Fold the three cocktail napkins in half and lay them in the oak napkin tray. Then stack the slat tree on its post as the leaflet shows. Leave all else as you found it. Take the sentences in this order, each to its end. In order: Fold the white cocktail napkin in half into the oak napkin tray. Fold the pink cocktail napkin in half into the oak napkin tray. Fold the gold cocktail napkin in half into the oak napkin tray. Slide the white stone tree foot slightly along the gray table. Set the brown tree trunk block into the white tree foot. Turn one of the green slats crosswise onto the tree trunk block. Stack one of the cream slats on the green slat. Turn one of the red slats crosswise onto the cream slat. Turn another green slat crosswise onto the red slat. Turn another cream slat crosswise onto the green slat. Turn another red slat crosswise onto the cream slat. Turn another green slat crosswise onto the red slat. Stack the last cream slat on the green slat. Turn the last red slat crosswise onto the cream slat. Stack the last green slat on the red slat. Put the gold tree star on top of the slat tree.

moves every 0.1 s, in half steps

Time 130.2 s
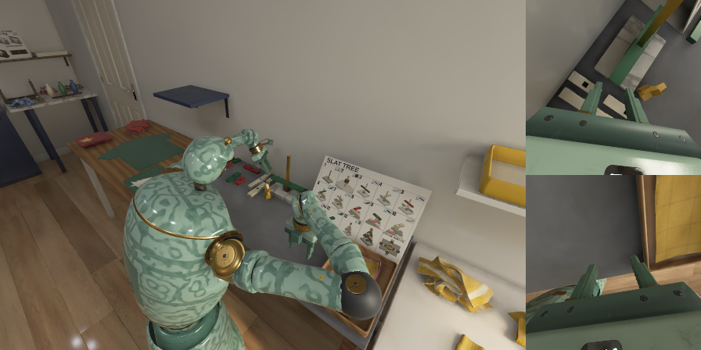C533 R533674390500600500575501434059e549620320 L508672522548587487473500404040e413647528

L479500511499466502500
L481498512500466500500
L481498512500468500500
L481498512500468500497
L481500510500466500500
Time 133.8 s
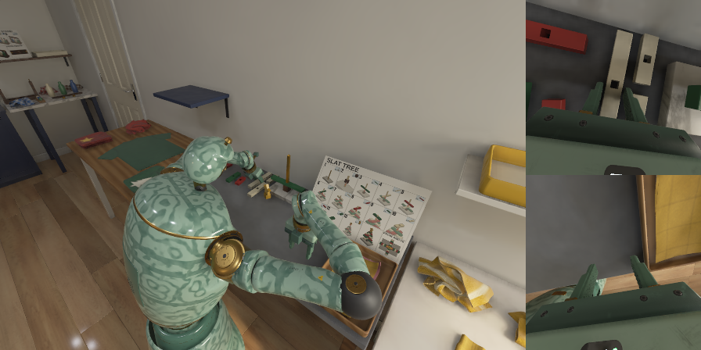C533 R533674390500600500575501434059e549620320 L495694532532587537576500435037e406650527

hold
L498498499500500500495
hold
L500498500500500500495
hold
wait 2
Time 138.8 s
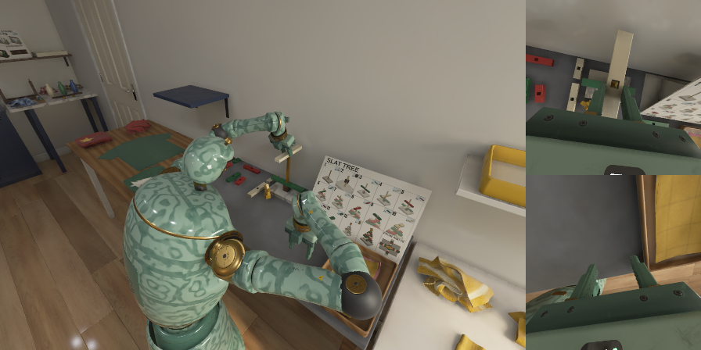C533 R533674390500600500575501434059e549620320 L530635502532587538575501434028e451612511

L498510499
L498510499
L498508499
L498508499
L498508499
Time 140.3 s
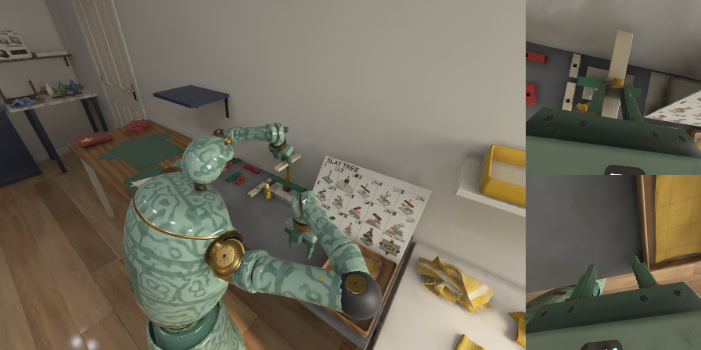C533 R533674390500600500575501434059e549620320 L530647502532587537575501434028e450619514

L500532500
L500532500
L499532497501502498500
L499532497
L498532499
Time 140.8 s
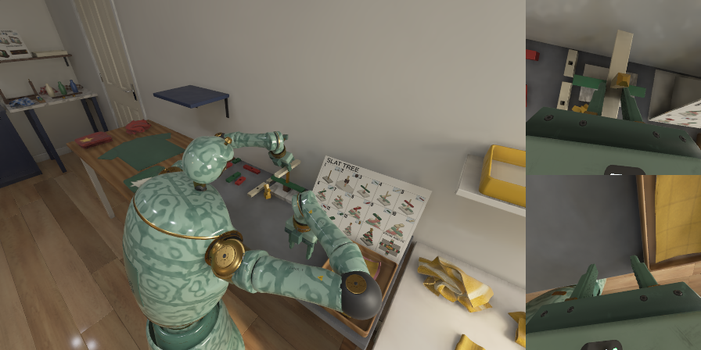C533 R533674390500600500575501434059e549620320 L530656502533587537575500434028e450625515

L498532499
L498532499
L498532499
L498532499
L498532499
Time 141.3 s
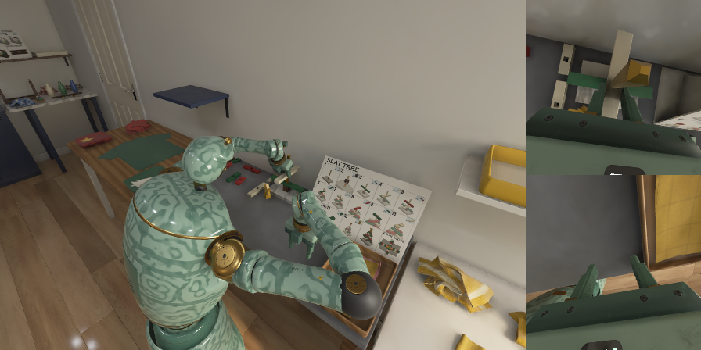C533 R533674390500600500575501434059e549620320 L530665502533587537575500434028e449630516

L498530499
L500530500e502528501
L501528498
L499526497
L498520499
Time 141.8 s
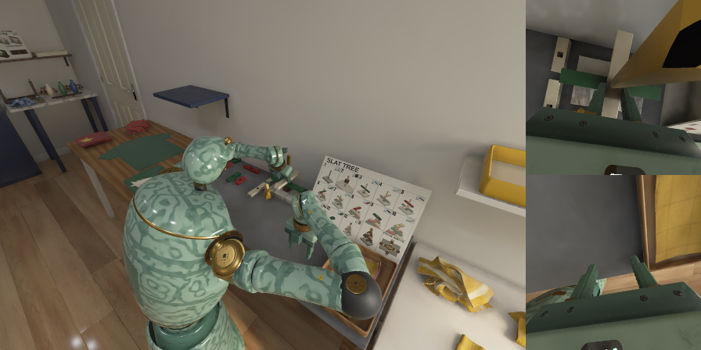C533 R533674390500600500575501434059e549620320 L530673502533587537575500434028e449636517

L498514499
L498508499
hold
hold
hold
L500500500500500500513
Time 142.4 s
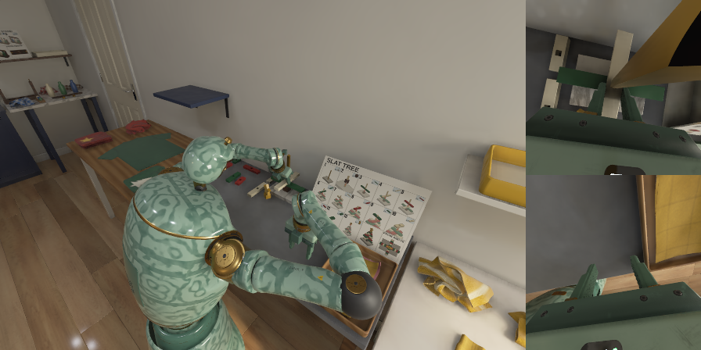C533 R533674390500600500575501434059e549620320 L530675502533587537575500434028e449638517

hold
hold
hold
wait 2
L493482491
L482466485
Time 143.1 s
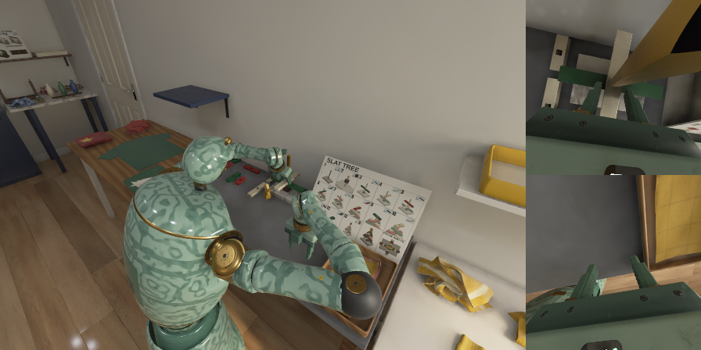C533 R533674390500600500575501434059e549620320 L529673501533587537575500434041e449637517

L463454486
L446456495
L432468517500498500500
L424482538498498499497
L422490550
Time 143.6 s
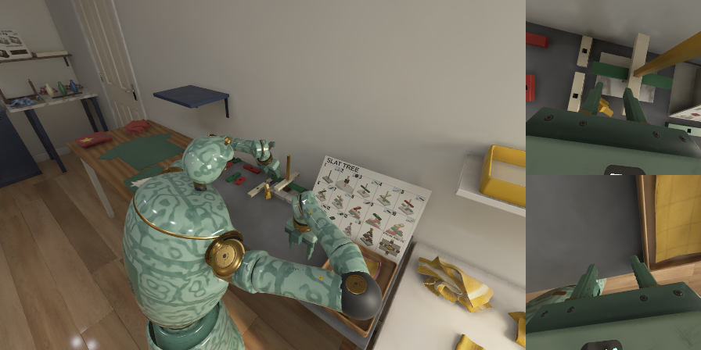C533 R533674390500600500575501434059e549620320 L513665505534586537575499434038e437630522

L422494554499498502500
L423496552
L423498552
L423502552
L422504554
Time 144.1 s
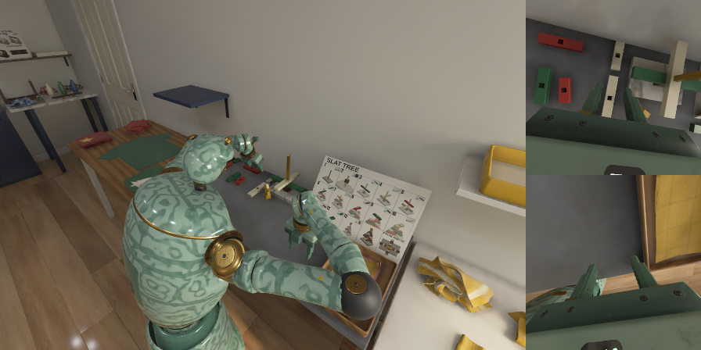C533 R533674390500600501575501434059e549620320 L493665519533587537575499434038e413633528

L423504552500498500500
L423506552
L424510551
L425510553
L425512553
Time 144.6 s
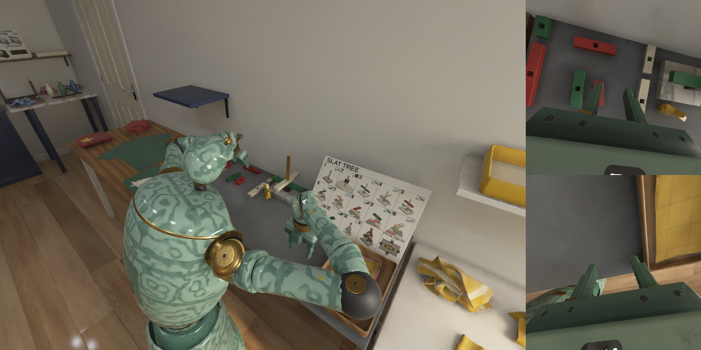C533 R533674390500600501575501434059e549620320 L473667533533587538576499435038e388636526

L425514553500500500497
L425516551500500500497
L427518552
L427520552
L427520552
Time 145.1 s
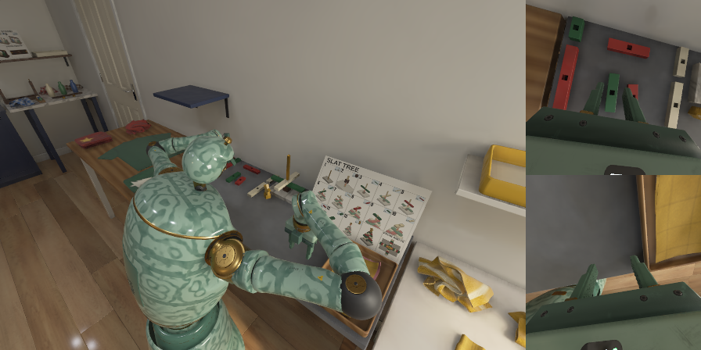C533 R533674390500600500575501434059e549620320 L454672547533587537576499435035e367636516

L427522552
L430526551
L435526548
L442526542
L454528532
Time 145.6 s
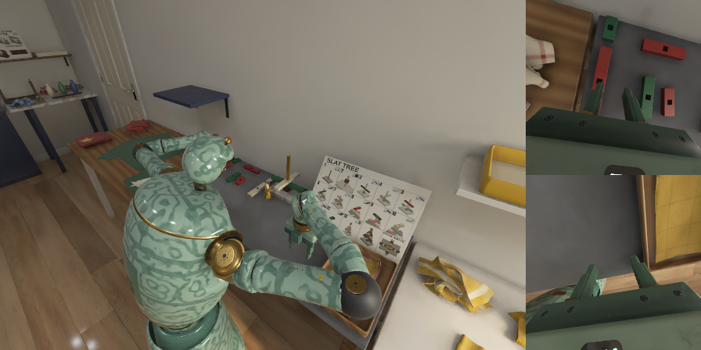C533 R533674390500600500575501434059e549620320 L437679559533587537576499435035e355634507

L466528524
L477524517502498501500e494508493
L485516512e497510497
L492506505e497502497
hold
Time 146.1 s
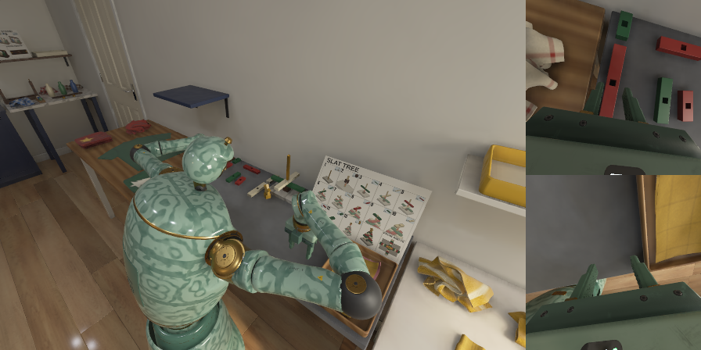C533 R533674390500600500575501434059e549620320 L432684563532587538576500435035e352635504

hold
hold
L502506501
L506514502
L505524504
L504528506
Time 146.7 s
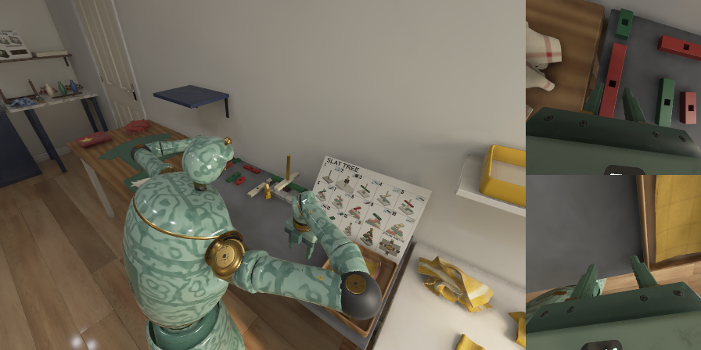C533 R533674390500600500575501434059e549620320 L433687563532587538576500435035e353635505

L503526503
L500524500
L498520499500502500500
L500516500
L500510500
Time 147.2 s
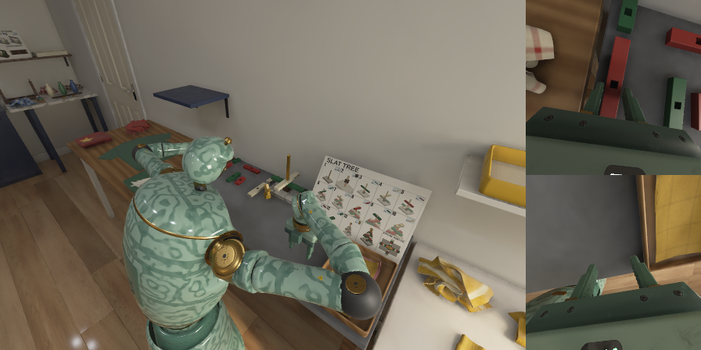C533 R533674390500600500575500434059e549620320 L434693564533587538576500435035e354635506

L500506500
hold
hold
hold
L499498497500500500495
hold
